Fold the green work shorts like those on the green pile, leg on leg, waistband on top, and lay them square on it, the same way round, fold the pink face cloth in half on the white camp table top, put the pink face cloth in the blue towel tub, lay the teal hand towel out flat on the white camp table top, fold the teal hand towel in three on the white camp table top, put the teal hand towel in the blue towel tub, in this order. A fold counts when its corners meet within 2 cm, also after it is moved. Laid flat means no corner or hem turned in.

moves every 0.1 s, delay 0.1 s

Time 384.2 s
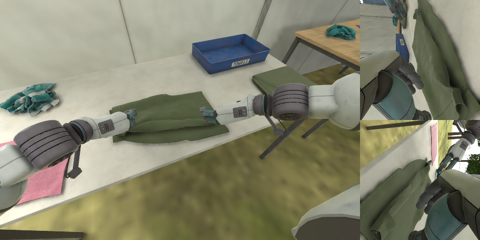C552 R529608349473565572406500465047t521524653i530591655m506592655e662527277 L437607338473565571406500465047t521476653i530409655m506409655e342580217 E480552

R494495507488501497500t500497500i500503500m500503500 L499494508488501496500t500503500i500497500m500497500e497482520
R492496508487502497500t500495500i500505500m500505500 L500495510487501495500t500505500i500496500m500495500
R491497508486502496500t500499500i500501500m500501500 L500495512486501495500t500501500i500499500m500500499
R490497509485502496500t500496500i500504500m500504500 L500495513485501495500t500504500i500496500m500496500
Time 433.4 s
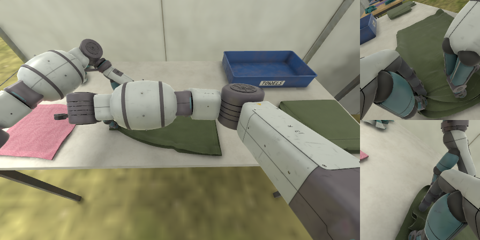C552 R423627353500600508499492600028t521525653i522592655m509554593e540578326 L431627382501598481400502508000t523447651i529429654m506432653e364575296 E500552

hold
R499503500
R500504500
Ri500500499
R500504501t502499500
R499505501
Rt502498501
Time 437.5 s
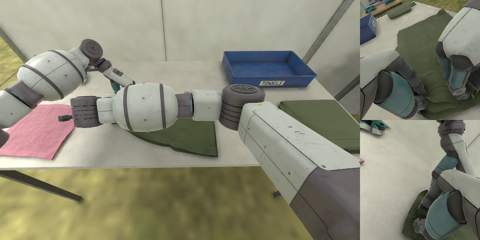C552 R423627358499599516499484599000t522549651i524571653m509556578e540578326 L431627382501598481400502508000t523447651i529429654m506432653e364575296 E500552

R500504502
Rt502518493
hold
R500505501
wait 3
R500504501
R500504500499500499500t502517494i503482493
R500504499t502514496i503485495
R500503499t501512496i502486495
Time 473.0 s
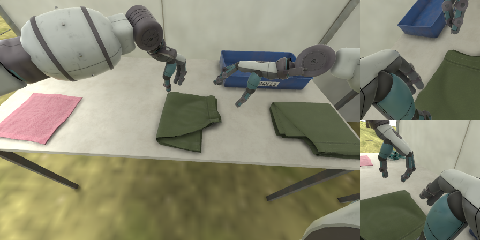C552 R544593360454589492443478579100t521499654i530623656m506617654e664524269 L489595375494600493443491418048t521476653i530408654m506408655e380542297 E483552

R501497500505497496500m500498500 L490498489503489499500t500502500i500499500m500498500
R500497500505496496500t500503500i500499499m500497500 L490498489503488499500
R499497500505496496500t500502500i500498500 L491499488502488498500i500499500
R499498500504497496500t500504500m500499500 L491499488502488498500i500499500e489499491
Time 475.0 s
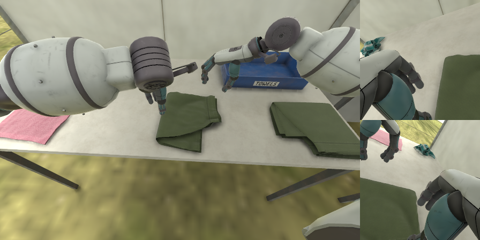C552 R531592372484599499412486546063t522518653i530601655m506603654e650564291 L475596346505600499550497413052t521478653i530406655m506406655e374547292 E483552

R481501512501494496500t500505500i500495500m500496500 L497504487499484500500e508482508
R480501512501494495500t500501500i500497500m500497500 L497504488499484500500e508481508
R480501511501494495500t500501500i500499500m500499500 L497504489498484499500e508481507
R480501511501494496500t500504500i500496500m500497500 L498504490498484499500e511481508
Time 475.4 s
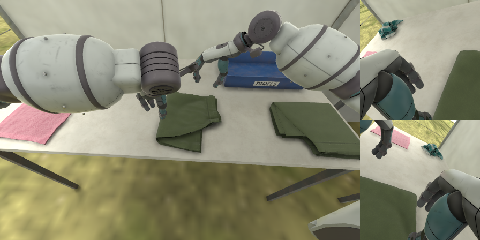C552 R522593377491600498407493536058t522520653i530598655m506599654e636573305 L473599340507600499571494430052t521478653i530406655m506406655e377538295 E483552

R481501510501494496500t500499500i500498500 L498504492498484500500e510481508
R481502508501494496500t500502500i500497500m500499500 L499504493499484500500e511482508
R482501508501494496500t500499500m500499500 L499504495499484500500e512481508
R482502506501495496500t500501500i500498500 L499505495499485500500e511482507
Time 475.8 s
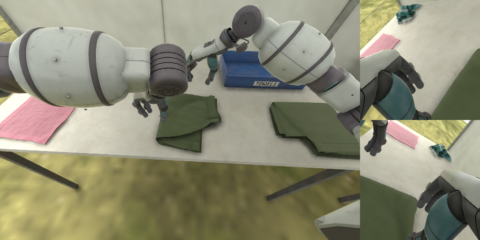C552 R515594381497600499404497529055t522521653i530596655m506598654e628576312 L473600337508600500584493447052t521478653i530406655m506406655e381533298 E483552

R482502505501496497500t500505500i500496500m500498500 L500504497499488499500e509486505
R482503504501496498500t499500500i500499500m500498500 L500504498499490499500e508490504
R483505504500497498500t500499500i500501500m500498500 L500506498499492500500e507492504
R483508504500497498500 L500506499499494500500e508493504
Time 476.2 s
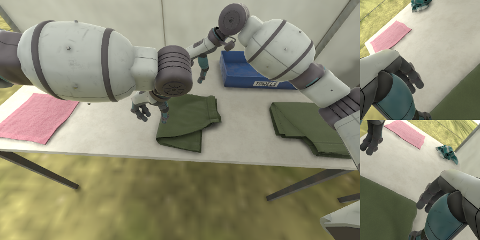C552 R507595383501600500403501523051t521523653i530593655m506596654e620577318 L473603336509600500592492463052t521478653i530406655m506406655e384527300 E483552

R483509504 L501507499499495500500e508494504
R483510504500498499500 L500507499499495500500e506494503
R482512503500498498500 L501507499499495500500e506492503
R482514503500498498500 L501508499499495500500e509493504
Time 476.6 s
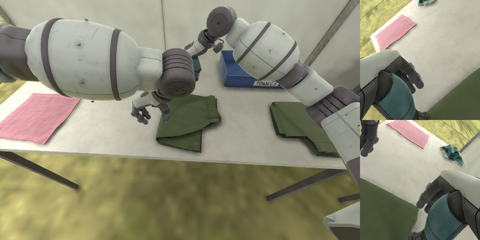C552 R500599385503600499402503519053t521521653i530595655m506595654e613579323 L473605335509600500595492470052t521478653i530406655m506406655e387524301 E483552

R482514503500498499500 L501508500500495500500e509494504
R483514503500498499500 L501509499500495500500e506493503
R484514503500498499500 L501509499499495500500e506493503
R484513502500498499500 L501508500499496500500e507492503
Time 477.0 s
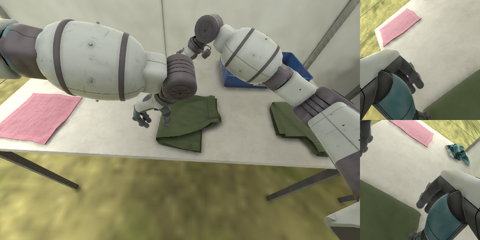C552 R493605386506600499402506516053t521521653i530595655m506595654e605582326 L473609335509600500597491478052t521478653i530406655m506406655e390521303 E483552

R484514502500498499500 L501507500500496500500
R485513502501498499500 L501507499500496500500
R485513501500499499500 L501508499500496500500e505502503
R486512501500499499500 L501507500500497500500e507496503
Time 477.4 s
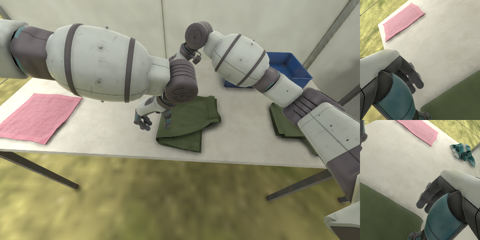C552 R486611387507600499401507513053t521521653i530595655m506595654e599585328 L474613335509600500598491484052t521478653i530406655m506406655e393521304 E483552

R487511501500499499500 L502506500499497500500e508491503
R489508502501499499500 L502505500499497500500e509489503
R493506500 L501504500e506495502
hold
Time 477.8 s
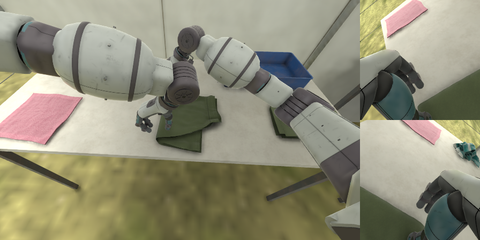C552 R481615388509600499401509512053t521521653i530595655m506595654e594586329 L474615335509600499599491488052t521478653i530406655m506406655e396517305 E483552

hold
hold
R500503500 L500502500
R501505500 L500505500
R501507501 L501507500500501500500
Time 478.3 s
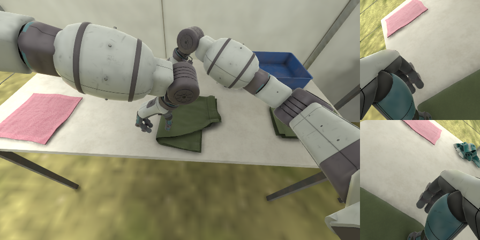C552 R481616388509600500401509512053t521521653i530595655m506595654e594587329 L474616335509600499599491488052t521478653i530406655m506406655e396517306 E483552

R501508501 L501508500
R500509500 L501509500501502500500
R501509500 L501509500
R501509500 L501509500500501500500
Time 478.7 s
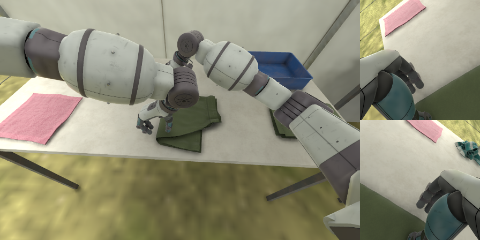C552 R481619388509600500401509512053t521521653i530595655m506595654e594588328 L474619335509600499599491487052t521478653i530406655m506406655e397519306 E483552

R501510500 L500509500500501500500
R501510500499499500500 L500509500500502500500
R501509500 L501508500
R500507501 L501507499500501500500
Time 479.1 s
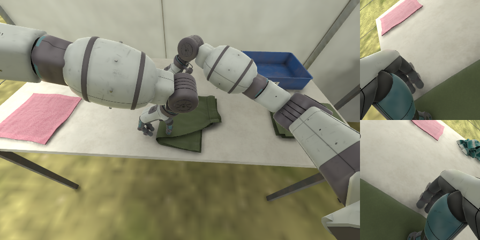C552 R482623388509600499401509511053t521521653i530595655m506595654e594590328 L475623335509600499598491484052t521478653i530406655m506406655e397522307 E483552

R500505501 L500506499
R500503500 L500503500
hold
hold
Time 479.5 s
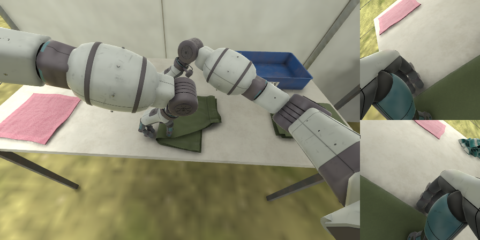C552 R482626388509600499401509511053t522521653i530595655m506595654e594591327 L475625335509600499598491484052t521478653i530406655m506406655e397523307 E483552

hold
L500501500
R500502500 L500502500
R500503500 L500503500
R500504500 L500503500
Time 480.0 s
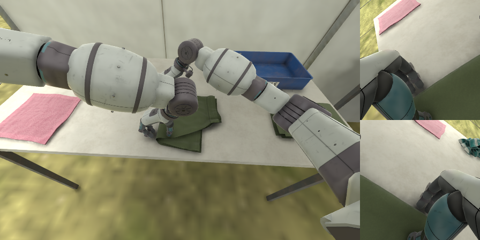C552 R482626388509600499401509511053t522521653i530595655m506595654e594591327 L475626335509600499598491484052t521478653i530406655m506406655e397524307 E483552

R500504500 L500503500
R500504500 L500503500
R500503500
R501503500 L500502500t501501500
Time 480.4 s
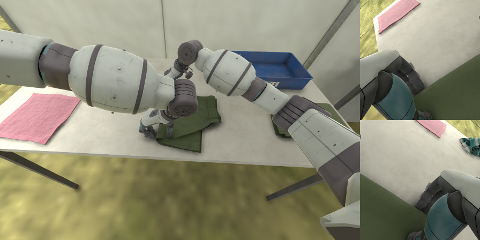C552 R482627388509600499401509511053t521521653i530595655m506595654e594591327 L475627335509600499598491483052t521478653i530406655m506406655e397525307 E483552

R501504500
L500502501
Lm500499499
hold
L500502500
hold
Li499499500
Rt500501500i500499500 L501502500t500499500i499500500
R501503500t500505500i500496500m500499500 L501503500500500500500t500496500i500502500m500501500
R502503500500500499500t501511499i500493499m500496500 L502503500500500499500t501490499i500507499m500503500
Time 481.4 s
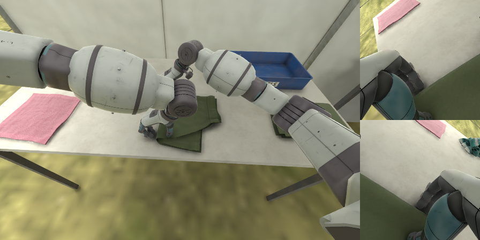C552 R482627388509600499401509511053t521521653i530595655m506595654e594591327 L475627335509600500598491483053t521479653i530406654m506405654e397525307 E483552

R502503500t501519497i500487498m500493499 Lt501482497i500512498m500505499
R502503500500500499500t501519497i500488498m500493499 L502502500t501482497i500511498m500506499
R501503500500500499500t501517496i500489498m500493498 L501502501500500499500t501481496i500511498m500507499
R501503500500500499500t501514497i500491499m500493499 L501502500t501483496i500511498m500508499
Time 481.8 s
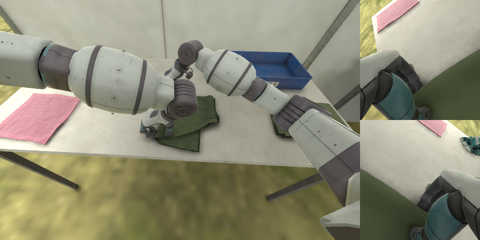C552 R482627388510599499401510511031t522535652i530584653m506589654e594591327 L476627335510599500598490483033t522466651i530416653m506410653e397525307 E483552

R501503500500500499500t501507499i500495500 L501502500t501489498i500508499
R502503500t500503500 L501503500499500499500i500506500m500505500
R502502500500500499500t500500501m500498501 L502503500t500500501i500502501
R502503500t500499501m500498501 L501502499500500499500t500501501
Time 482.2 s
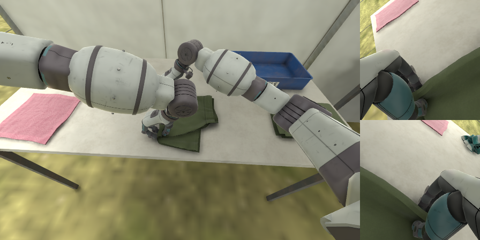C552 R483627388512599499401512511016t522543650i530577653m506583653e594591327 L477627335512599500598488483012t523453649i530424652m506417652e397526307 E483552

Rt500496502i500501501 L501502499t499504502i500501501m500502501
R502503500500500499500t500498501i500499500m500498500 L501503500500500499500t499504502
R503503500t500497501i500500501 L502503500t499506502i500499500m500501501
R503503500499500499500t500501500i500497499m500497499 L502503500499500499500t499502501i500502499m500502500
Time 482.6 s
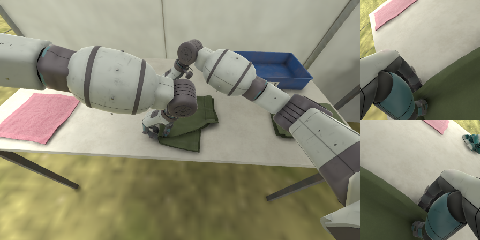C552 R484628388513599499401513511017t522542651i530578654m506581654e594590327 L477627335513599500598487483012t523454650i530424654m506420654e396526307 E483552

R503503501499500499500t500502500i500496500 L502503499t499503501i500501500
R502503501500500499500t500508498i500493498m500495499 L502503499500500499500t500499500i500504499m500502499
R502503500500500499500t501512497i500491498m500495499 L502503499500500499500t500494499i500507499m500503499
R503503500500500499500t501516495i500488496m500493498 L502502500t501487496i500511496m500506498
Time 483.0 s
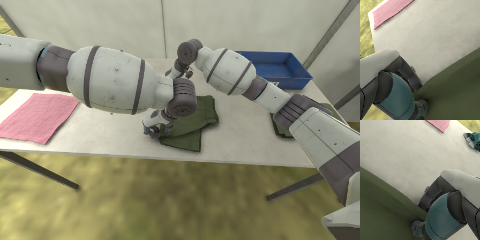C552 R484628388514599499402514511013t522544651i530576654m506579653e594590327 L478627335515599500598485483012t522455651i530424654m506421654e396527307 E483552

R503503501500500499500i500488496m500494498 L502503500499500499500t501486495i500511496
R502504501500500499500t501515495i500488496m500494498 L502503500t501486495i500511496m501506498
R502504500500500499500i499487496 L502502500500500499500
R503503500500500499500t501515495m500494499
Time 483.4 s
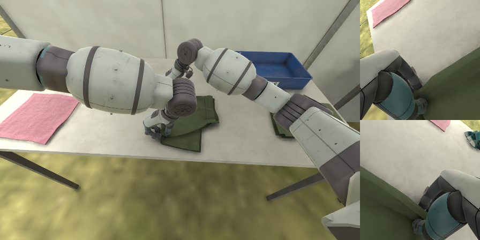C552 R485628388516599499402516511007t522548651i530574653m506576653e594590328 L479627335516599499597484483005t523451650i530427653m506424653e395527307 E483552

R503503500500500499500 L502503499500500499500t501486495i499512496m500505499
R503504501500500499500t501515495i500487496
R503504501500500499500t501516494m500494498 L502502500499500499500
Ri500486495 L502503500t501485495
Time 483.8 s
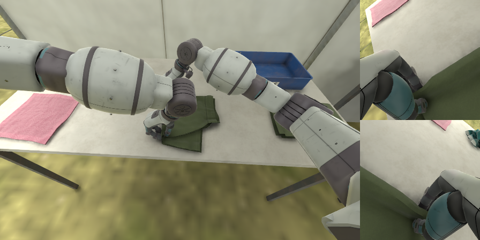C552 R486628387517599499402517511006t522548651i529574654m506574653e594589328 L479627335517598500597483483005t523451650i530427653m506425653e395527306 E483552

R503503500499500498500m501493498 L502503499500500499500m500505498
L502502499i500513496
R501504500t501517494 Lm500506498
Ri500486495 L501503500t501485494
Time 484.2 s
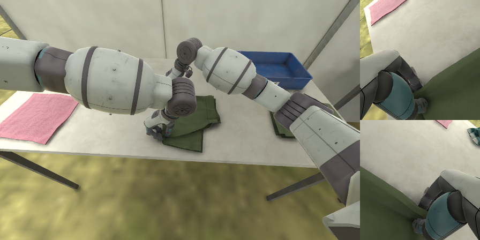C552 R487628387519598498403519511005t523548651i530573654m506573654e594589328 L480627334519598499597481483005t523451651i530427653m506425653e395528306 E483552

Lt501484494
Li499513495
R501503501
Li499514495
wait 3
R504497500500500499500 L503496499499500499500
R507489500500500498500 L506489499498501497500
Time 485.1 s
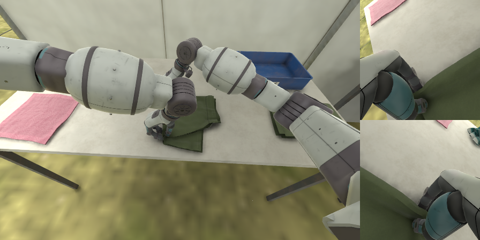C552 R487627387520598498403520511005t523548651i530573654m506573654e594589328 L480627334519598499597481483005t523452651i530427654m506426653e395528306 E483552

R509483500499500497500 L508484500497501497500t501483494m501506498
R509479500499500497500i499486495 L509481500497500497500
R511476500 L511478499
R513476499500500501500 L513477498500500500500m500506498e511487504
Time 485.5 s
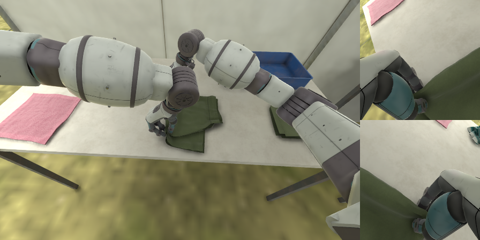C552 R491620387523597498403523511004t523548651i530573654m507573654e595585329 L484620334523597496596476484004t523452651i530428654m506426653e394526306 E483552

R516474498500500502500 L516476498500501502500e516483506
R518473498500500502500i500486495 L518475498e517485506
R519470498500500502500 L519473498500500502500t501482493i500514495e518483506
R519473497499500502500 L518474497500500502500
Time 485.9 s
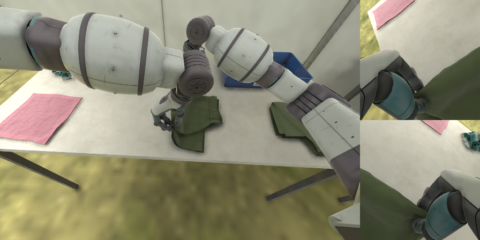C552 R497608386521598498403521511004t523548651i530573654m507573654e601581329 L490609333521598496596478483004t523452651i530428654m506427653e399519307 E483552

R520469498500500503500t501518494 L519471498501500502500
R521470497 L520472497500500502500e521479504
R522469497500501503500t501518493i499485495m500494497e519487495 L521470498500500503500e528464502
R522469497500502504500m500493497 L521470497500501504500e530458500
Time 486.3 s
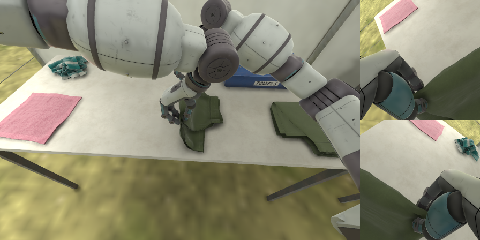C552 R506595384517598498402517511004t523549652i530573654m507573654e608575327 L499596332518598496597482483004t523452651i530428654m506427654e408510309 E483552

R523467499501502505500t501518493 L522468497501502504500e536452497
R522473496500502504500 L522472496501502504500e535460496
R522470497500502504500 L522470498501502504500e531469496
R521471498500502504500i499484494 L519472497500502504500e524487500
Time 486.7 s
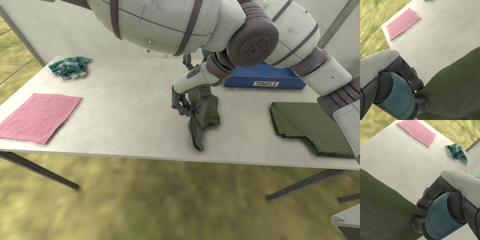C552 R515583384511599499402511514004t523548652i530573654m506573654e617571323 L508584331512599498597488481004t523452651i530428654m506427654e422493309 E483552

R520473498500502504500 L515472498500502504500e517494501
R519474498500502504500 L511473499501502504500
R519475497500505503500 L507474499501505504500
R518476496501507503500 L505476499501507503500
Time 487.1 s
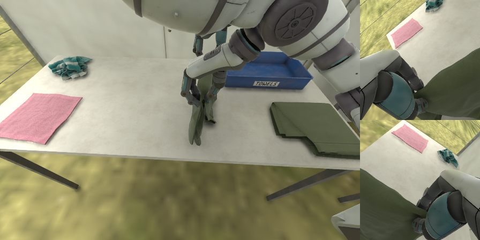C552 R524572382505600499402505518004t523548652i530573654m506573654e624567319 L514573330506600498597494477004t523452651i530428654m506427654e430487308 E483552

R516478496501508503500 L503477500501508503500
R514480497500507502500 L502479500501507503500
R513482498500506502500 L501481500501507502500
R510486498500505502500 L501484501501506501500i499514495m500507497
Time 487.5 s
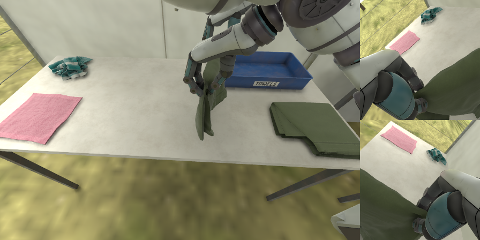C552 R530563381501600500404501528004t523548652i530573654m506573654e630563315 L515563330501600499594499467004t523452651i530428654m506427654e432482306 E483552

R506492498500503501500 L500491500500503501500
L500497500
hold
hold
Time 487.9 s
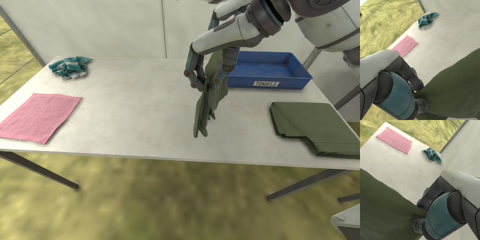C552 R532560381499600500405499532004t523548652i530573654m506573654e633561313 L515560330500600499593500463004t523452651i530428654m505427653e432479305 E483552

hold
L500499499
hold
L500499498
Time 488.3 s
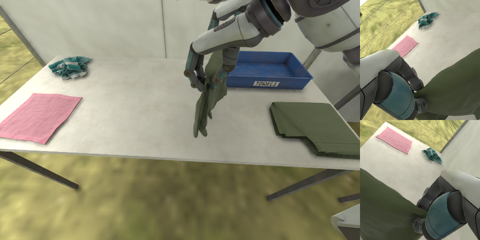C552 R532560381500600500405500532004t523548652i530573654m506573654e633561313 L515560330500600499593500463004t523452651i530428654m505427653e432479304 E483552

L500499499
hold
hold
hold
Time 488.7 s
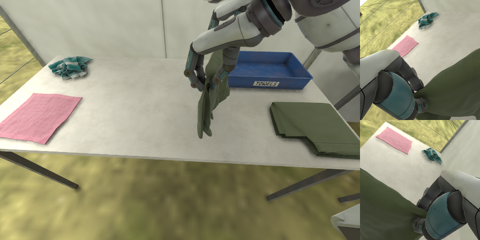C552 R532560381500600500405500532004t523548652i530573654m506573654e633561313 L515560330500600499593500463004t523452651i530428654m505427653e432479304 E483552

hold
hold
hold
hold
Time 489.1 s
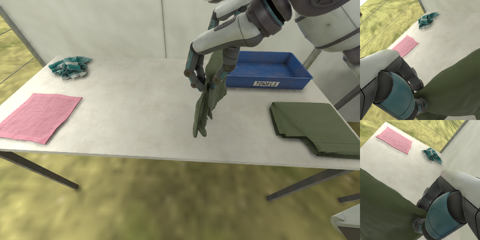C552 R532560381500600500405500532004t523548652i530573654m506573654e633561313 L515560330500600499593500463004t523452651i530428654m505427653e432479304 E483552

hold
hold
hold
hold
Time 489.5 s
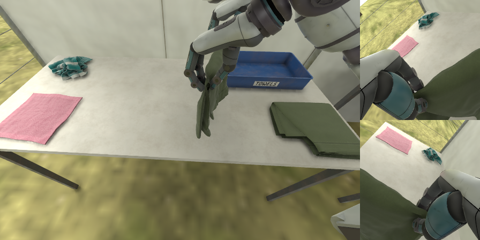C552 R532560381500600500405500532004t523548652i530573654m506573654e633561313 L515560330500600499593500463004t523452651i530428654m505427653e432479304 E483552

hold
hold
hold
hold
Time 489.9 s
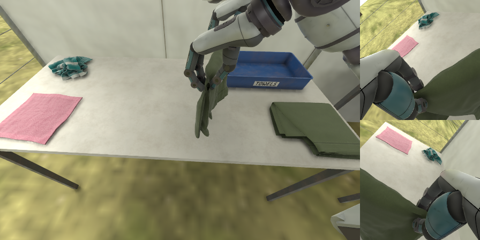C552 R532560381500600500405500532004t523548652i530573654m506573654e633561313 L515560330500600499593500463004t523452651i530428654m505427653e432479304 E483552

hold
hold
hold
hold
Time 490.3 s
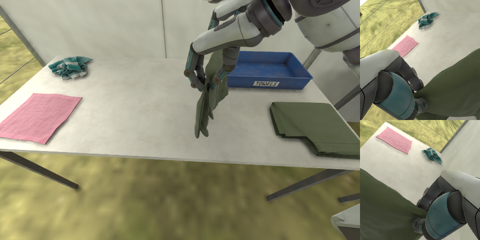C552 R532560381500600500405500532004t523548652i530573654m506573654e633561313 L515560330500600499593500463004t523452651i530428654m505427653e432479304 E483552

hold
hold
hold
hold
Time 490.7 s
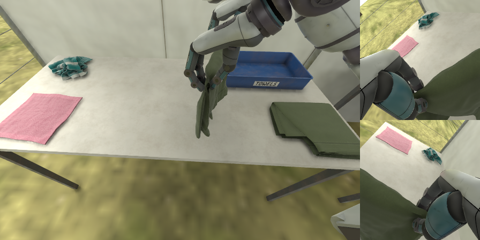C552 R532560381500600500405500532004t523548652i530573654m506573654e633561313 L515560330500600499593500463004t523452651i530428654m505427653e432479304 E483552

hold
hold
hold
R502497496499504498500 L495497498499503499500e492492494
R504494491499507497500 L491495496499507497500e484486489
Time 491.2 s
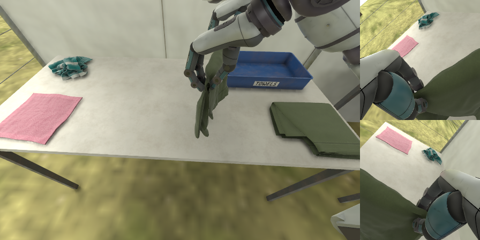C552 R532560381500600500405500532004t523548652i530573654m506573654e633561313 L515560330500600499593500463004t523452651i530428654m505427653e432479304 E483552

R505491487498509496500 L488492494498509496500e478482485
R506491485498511496500 L486492493498510496500e474488487
R506492484497513495500 L486492494497512495500e468497490
R506492483497514495500 L485492495496513495500
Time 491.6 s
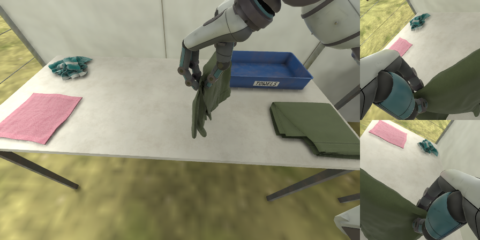C552 R535557376505600497410505544004t523548652i530573654m506573654e636558312 L510557328504600497588495452004t523452651i530428654m505427653e424473299 E483552

R506492482496514495500 L484493496496513495500
R506493480496514494500 L484493495497514494500
R506493478496515493500 L485494495497514494500
R505495477495516494500 L485495497496515494500
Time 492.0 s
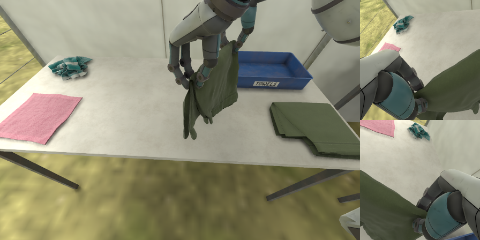C552 R538554366512599489424516563004t523548652i530573654m506573654e638553310 L504554325511599489574484434004t523452651i530428654m505427653e404477294 E483552

R505496478494516495500 L485497498494515495500i499514495
R505498478494515495500 L487497499494515495500
R504498478494515496500 L488498500494514496500
R504498478493515496500t502519493e504487499 L489498500494514496500t501481493
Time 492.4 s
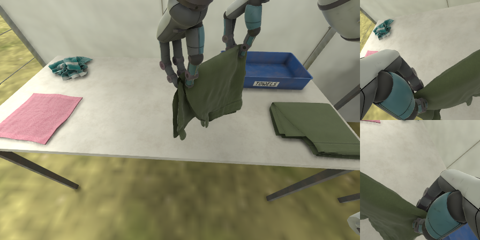C552 R540553357515597480440525576004t522548652i530572654m506573654e639551310 L498553324515597480558475423004t523452651i530428654m505428653e394482292 E483552

R504498478493514496500e506481497 L490499500494513496500m501506498e480513493
R503498479494513496500e507482496 L490499500494512497500i500515495
R503498480495513497500m500493497e506481495 L492498500495512497500
R502500482495512498500e504485496 L493500501495511497500m500507497
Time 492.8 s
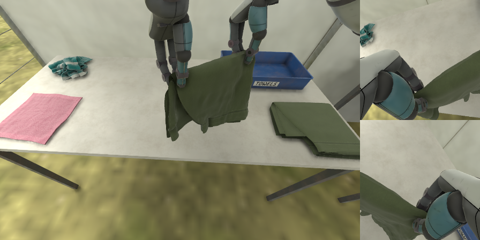C552 R542552346515593467460536584004t522548652i530572654m506573653e641542308 L493552324514593467539464415003t524452652i530429654m506428654e383489289 E483552

R502499484496510498500e503488497 L494500501496509497500i499515494
R502500487496508498500e502491498 L495500501496507498500t500480492
R501499492e501495499 L497500500498504499500
Re500498500
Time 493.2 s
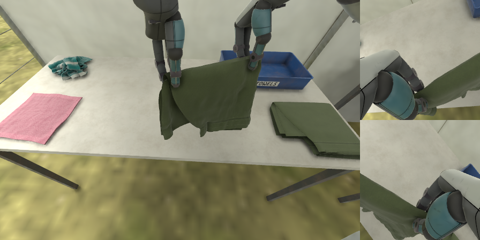C552 R542551340513591461473541587004t522548652i530572654m506572653e643538307 L491552324513591460527458413003t524452652i530429654m505428654e381493288 E483552

hold
hold
hold
hold
